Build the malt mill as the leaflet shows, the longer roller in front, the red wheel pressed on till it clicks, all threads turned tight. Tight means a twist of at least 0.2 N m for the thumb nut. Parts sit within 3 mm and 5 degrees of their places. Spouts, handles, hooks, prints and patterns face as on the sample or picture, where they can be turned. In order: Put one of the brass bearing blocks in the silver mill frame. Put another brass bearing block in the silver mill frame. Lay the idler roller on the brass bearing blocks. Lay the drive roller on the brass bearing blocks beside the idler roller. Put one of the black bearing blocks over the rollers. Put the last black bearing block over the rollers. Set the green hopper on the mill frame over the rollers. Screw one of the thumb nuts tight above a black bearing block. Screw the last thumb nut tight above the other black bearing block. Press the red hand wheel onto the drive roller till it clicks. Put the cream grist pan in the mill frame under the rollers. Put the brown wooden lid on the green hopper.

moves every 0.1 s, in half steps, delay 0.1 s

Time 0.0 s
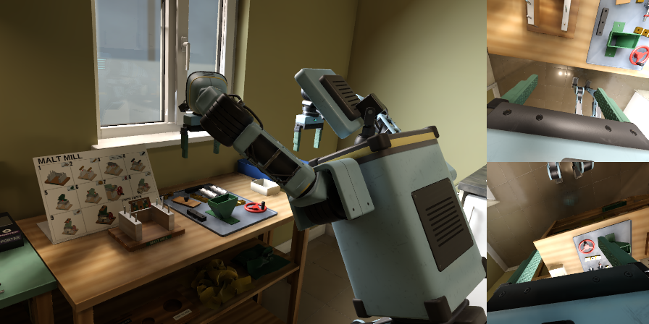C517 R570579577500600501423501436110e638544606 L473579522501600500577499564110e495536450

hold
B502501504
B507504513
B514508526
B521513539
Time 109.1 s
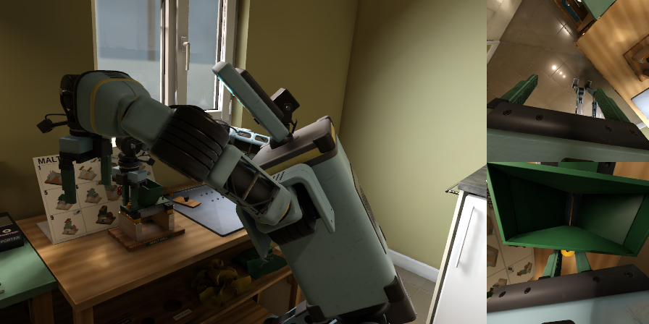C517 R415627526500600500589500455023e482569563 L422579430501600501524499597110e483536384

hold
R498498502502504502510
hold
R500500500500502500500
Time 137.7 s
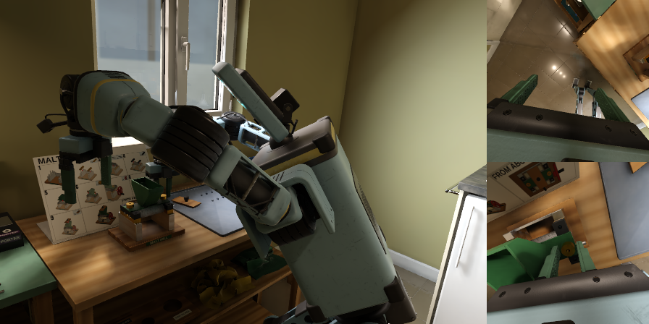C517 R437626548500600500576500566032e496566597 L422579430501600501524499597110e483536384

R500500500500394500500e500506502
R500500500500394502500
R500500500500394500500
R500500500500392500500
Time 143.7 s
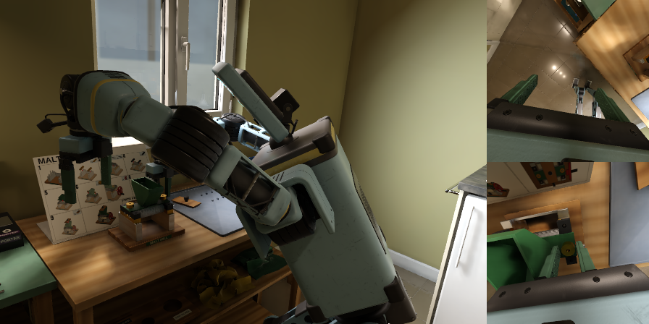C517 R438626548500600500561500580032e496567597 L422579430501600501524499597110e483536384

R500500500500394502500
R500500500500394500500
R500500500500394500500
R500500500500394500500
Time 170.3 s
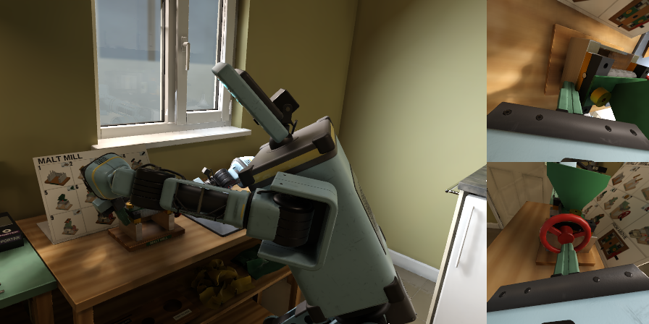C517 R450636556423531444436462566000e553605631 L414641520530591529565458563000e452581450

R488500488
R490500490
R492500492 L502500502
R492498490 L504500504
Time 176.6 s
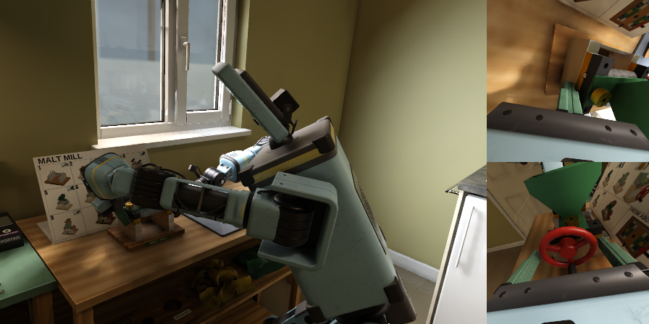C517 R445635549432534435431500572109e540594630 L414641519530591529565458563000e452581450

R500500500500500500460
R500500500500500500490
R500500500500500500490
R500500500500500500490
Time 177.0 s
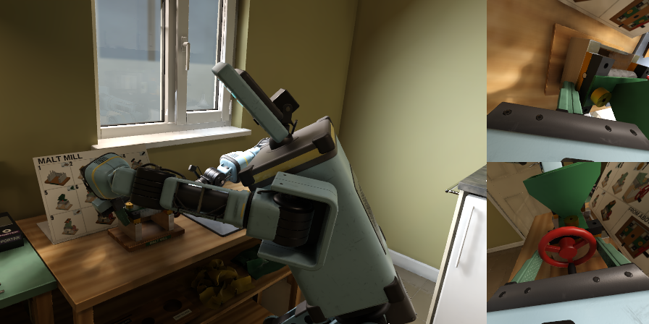C517 R445635549432534436431500573099e540596630 L414641519530591529565458563000e452581450

hold
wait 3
R496500496 L504500504
R494500494 L506500506
R490500492
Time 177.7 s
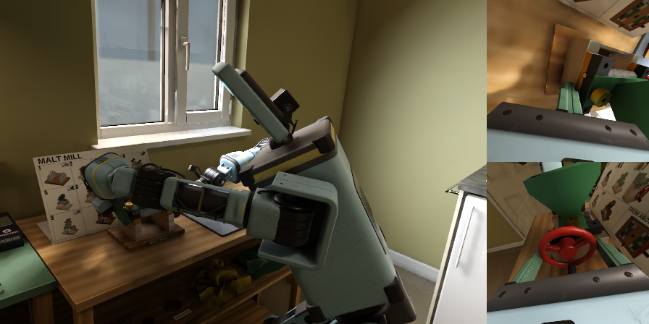C517 R445635549432534436431500573099e540596630 L414641519530591529565458564000e452581450

R488500490 L508500508
R488500488
hold
hold
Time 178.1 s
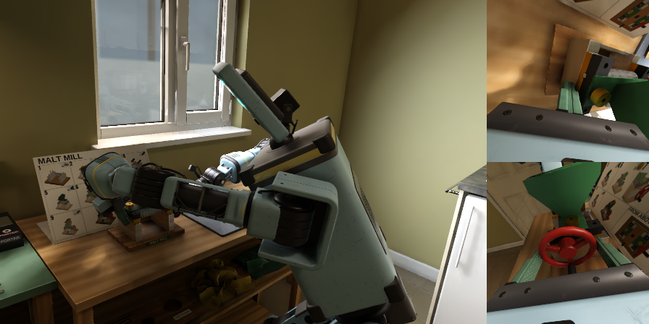C517 R445635549431535436432499573099e540597630 L414641519530591528565459564000e452581450

R490500492 L506500508
R494500494 L506500506
R496500498
R500500500 L504500504
R502500502
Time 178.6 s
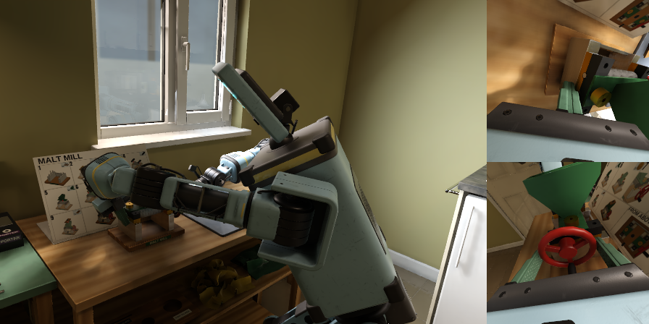C517 R445635549432535436431500573099e540596630 L414641519530591529565458564000e452581450

R506500504
R508500506
R506500506
R504500504
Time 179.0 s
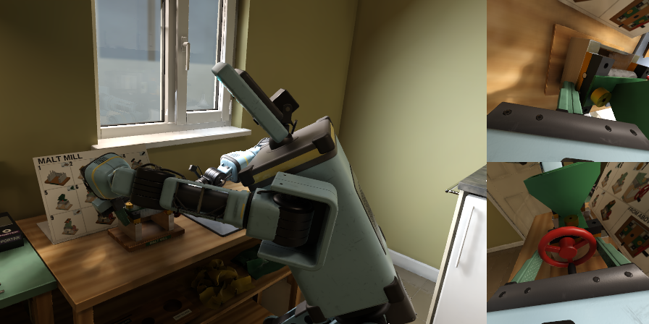C517 R445635549432534436431500573099e541595631 L414641519530591529565458563000e452581450

hold
hold
R500500500 L492500492
R496500498 L482500482
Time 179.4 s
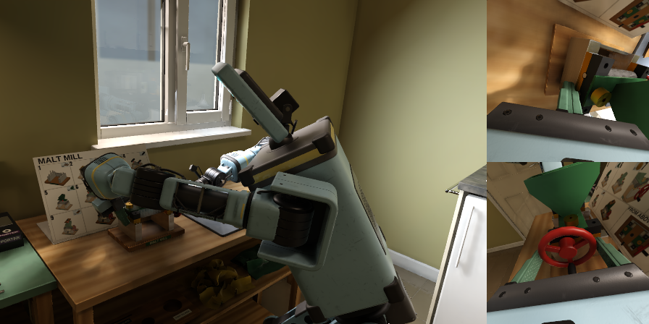C517 R445635549432534435431500573099e541595631 L414641519531591529565458563000e452581450

R496500498 L474502476
R496500498500500500511 L474502476
R498500500 L484500486
R502498502
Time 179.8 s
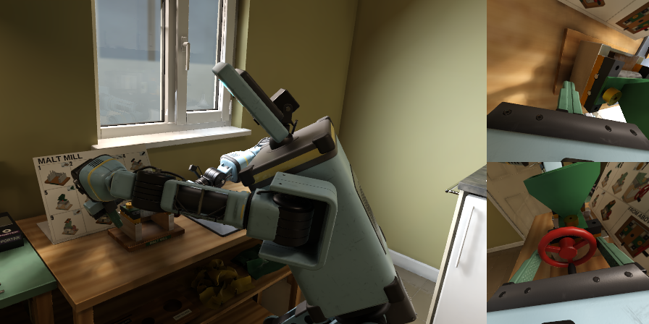C517 R445635549432534435431500573110e540595630 L409641515531590529565457563000e453583451

R512494510
R520490516
R522488520e508432504 Le500500500
R524486526e504416502
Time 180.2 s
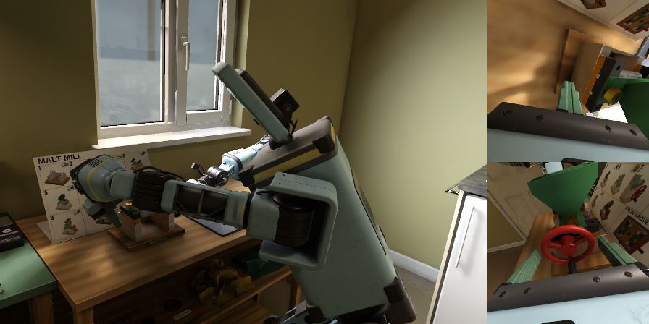C517 R448634551432534435431500573110e542592631 L409641515531590529565457563000e453583451

R528484530
R522490520
hold
hold
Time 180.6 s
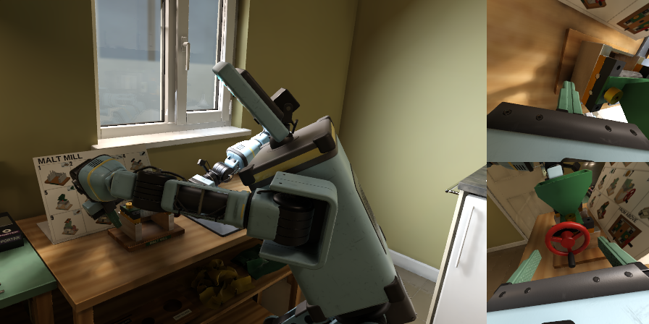C517 R452631556432534435431500573110e545578632 L409641514531591529565457563000e453583451

R500502500
hold
R500498500 L502500498
R500480500502502498500 L508494484498500504500
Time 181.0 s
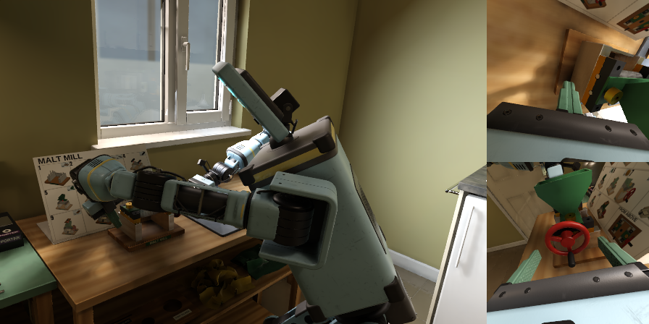C517 R452631556432534435431500573110e545577632 L409641514531591529565457563000e453583451

R502458502504504496500 L516486466496500506500
R506440510506508492500 L527478448494500508500
R508434522510514488500 L533478438494500508500
R512434532512518486460e546462498 L539476432494500506500e507446410
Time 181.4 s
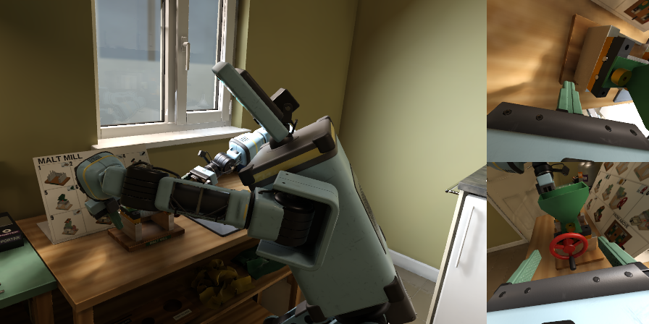C517 R453621558430539440435500576110e549572632 L413638506526593526567463565000e450576438

R520442544514520480460e560500505 L547476422492502506500e511442406
R529448556514522478460e564532511 L551472415492502506500e521448404
R535460566514524476460e558542509 L551472411492500506500e527452404
R537470572514524476463e544540504 L551472411494500506500
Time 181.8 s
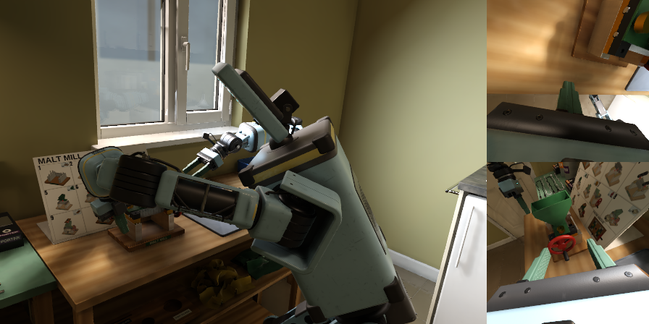C517 R459609569429555456448500585064e561571633 L423633488521595521569470566000e453565416

R541480576512524474500e538536502 L551474411492502506500
R543488578512524474500e532530500 L551474411492502506500e539490408
R543494582512526474500e526526500 L551474411492500506500e541504406
R543500582510526472500 L549474411492500506500e545516408
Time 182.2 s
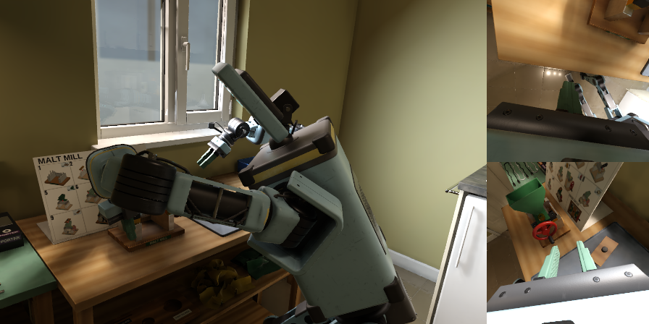C517 R468605585435571475464500593034e571579633 L434627468516597516570477568000e461558395

R545504584508526472500 L549474411492500506500e549524411
R547506586506526472500 L549474409492500506500e553532415
R549510587506524472500 L549474409492500506500e557540419
R549514587506524472500 L549476407492500506500e563542425
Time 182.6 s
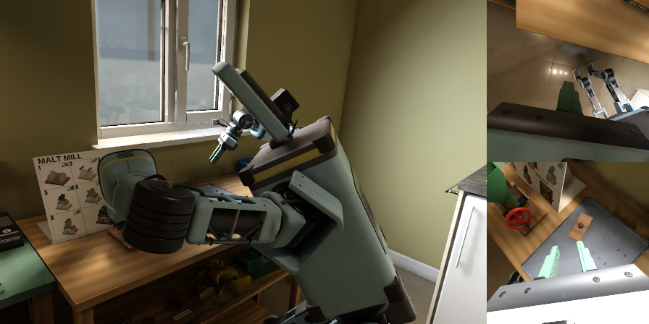C517 R479606604448585490483501599034e576583633 L445621449510599511571485569000e472563375

R549516587504526472500 L549476407490500506500e567540431
R551518585502526470500 L549478409490500508500e571538439
R551522587500526470500 L549482411490500508500
R551524587500526472500 L543488418490500506500
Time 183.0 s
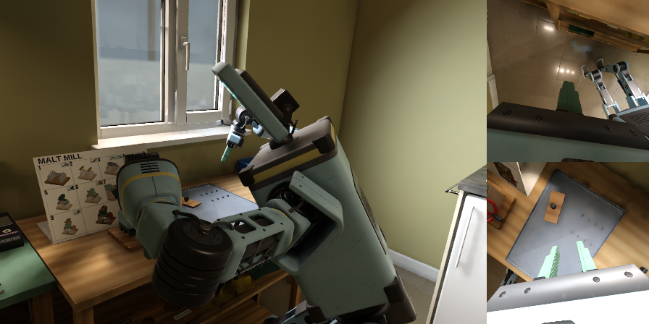C517 R490609622466594500501501600034e579586632 L456616429504600506571493570000e488572359

R551524585500526472500 L531502438490502506500
R551526585498526470500 L518512462492502504500
R551530583496526470500e502490500 L506508484496500502500e510510494
R551532581494524472500 Le502506500
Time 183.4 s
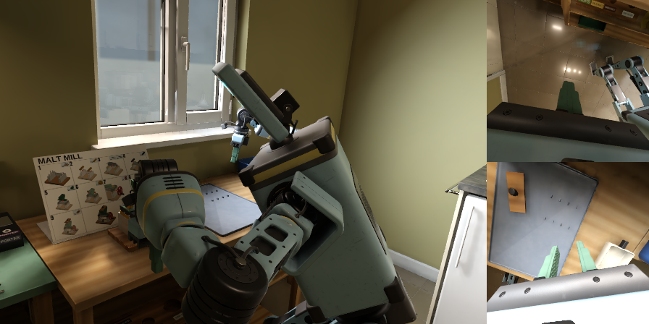C517 R502614640487599502521501598034e581587632 L462617417500600501572500569000e500579352

R551534579494524474500
R549534577492526474500
R547532574492526474500
R547536570490524474500
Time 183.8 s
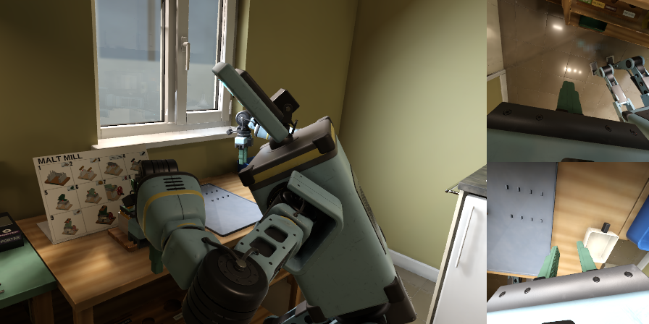C517 R513621657507600496539501592034e579586632 L462617417500600500572500570000e500580352

R547538566490524474500
R545540562488524474500
R541542558486524476500
R535544554486524478500
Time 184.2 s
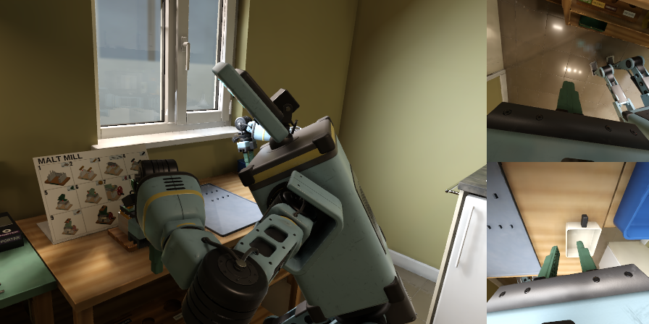C517 R523629671524596483556501583034e572584634 L462617417500600500572500570000e500580352

R530542542488522480500
R524542530488518482500
R514538520490514486500
R506534510494510490500
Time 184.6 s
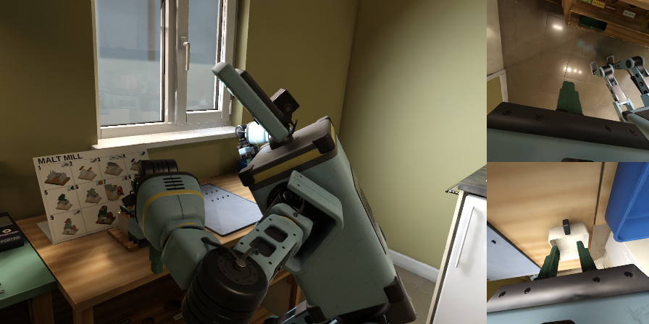C517 R529639679534589468568501573034e556583634 L462617417500600500572500570000e500580352

R502522504498506496500
R502510502
hold
hold
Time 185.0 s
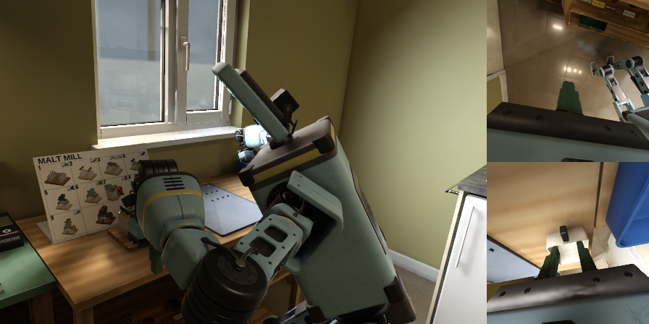C517 R530643680535587465571500570034e548586633 L462617417500600500572500570000e500580352

hold
R500514496500502498500
R502530492500504498500
R502538494
R502536498500502500500
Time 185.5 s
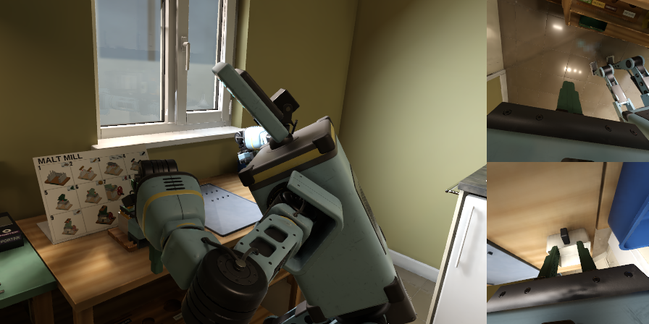C517 R530646679535587464572500570034e549587633 L462617417500600500572500570000e500580352

R500534500
R500530500
R498518500
hold
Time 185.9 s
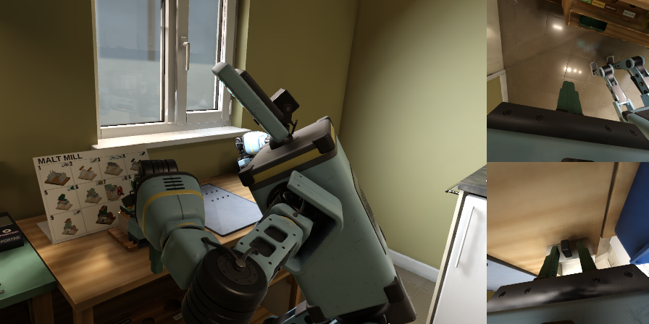C517 R530654679535586464573500569034e547591632 L462617417500600500572500570000e500580352

hold
R502500500500500500493
hold
R500500500500500500493
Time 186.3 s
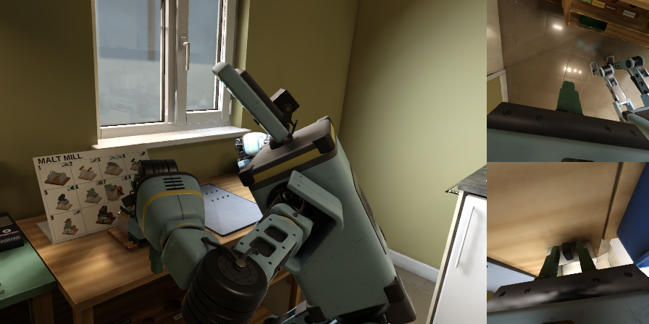C517 R530654679535587464572500569027e547591632 L462617417500600500572500570000e500580352

hold
R500500500500500500493
hold
R500500502500500500495
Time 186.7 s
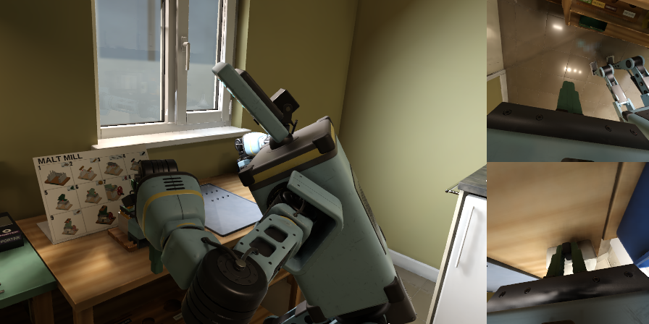C517 R530654679535587464572500569014e547591632 L462617417500600500572500570000e500580352

hold
R500500500500500500495
hold
hold
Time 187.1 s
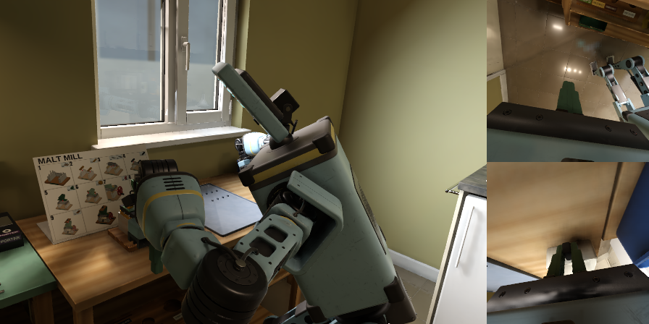C517 R530654679535587464573500569013e546591632 L462617417500600500572500570000e500580352

R496486494500494500500
R490476488500486500500
R486478478500476500500
R482486468498468500500
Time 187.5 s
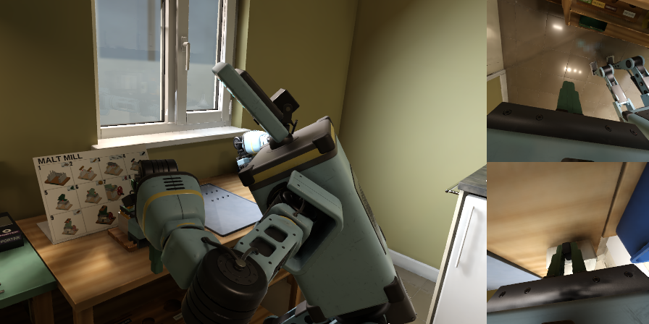C517 R529651677537587467567500574013e550589633 L462617417500600500572500570000e500580352

R478492460498464500500
R476494454498464500500
R477492448498464500500
R475492442500464498500
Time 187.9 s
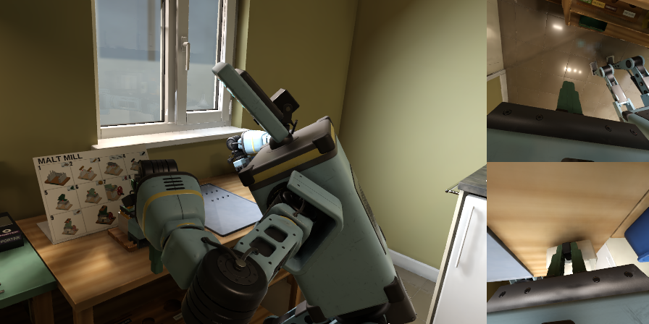C517 R524649668545587478544500590013e558586634 L462617417500600500572500570000e500580352

R475494436500464498500
R477494432498464500500
R479494430498464500500
R477494428498464500500
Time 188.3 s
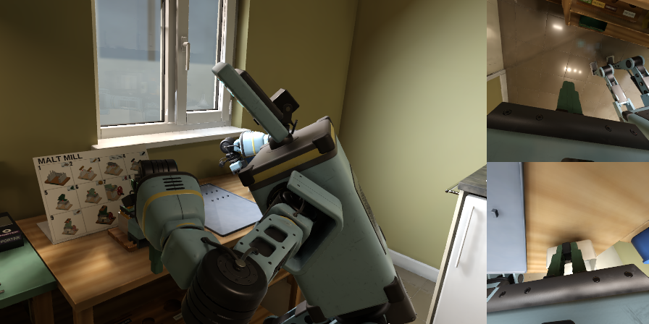C517 R519648654549587492517499598013e563586634 L462617417500600500572500570000e500580352

R477494422498464500500
R477496420498464500500
R479496418498464498500
R479494414498466498500e474490500
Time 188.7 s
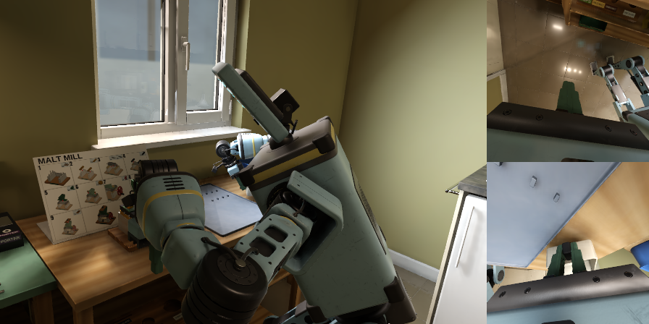C517 R514647637549587506489499599013e563586634 L462617417500600500572500570000e500580352

R479494412498464500500e466488500
R479496410500464500500e460490498
R481496408500464500500e450492495
R481494408498464500500
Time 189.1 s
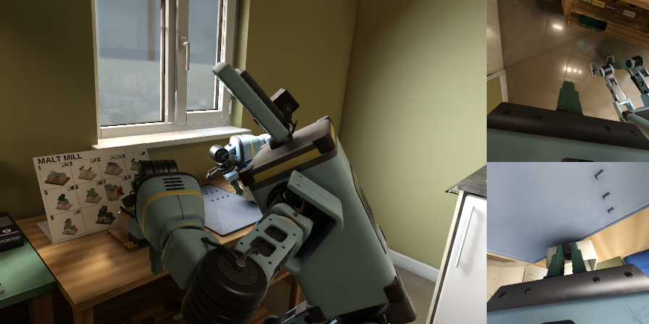C517 R509646617546587520462499592013e556584634 L462617417500600500572500570000e500580352

R481494404498464498500
R481496402500464498500
R481496402500464500500e410486473
R481496402498464500500e402468463
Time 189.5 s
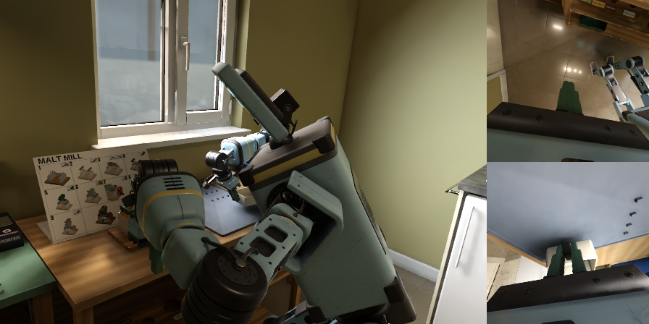C517 R505645596539586532437499578013e541582631 L462617417500600500572500570000e500580352

R481494400498464500500e399470451
R481494400498464500500e397470437
R481496400500466498500e395468427
R481496400500466500500e399478415
